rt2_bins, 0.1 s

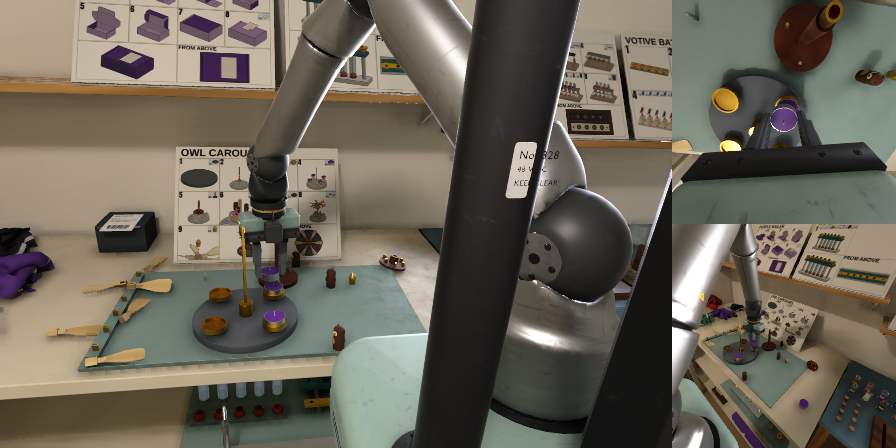R 468 283 892, 0 0 -100, 19 -98 0, 37. Camera -304 291 1295, 92 -17 -36, -16 -99 4

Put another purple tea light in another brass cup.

0 128 147 127 128 128 128 184
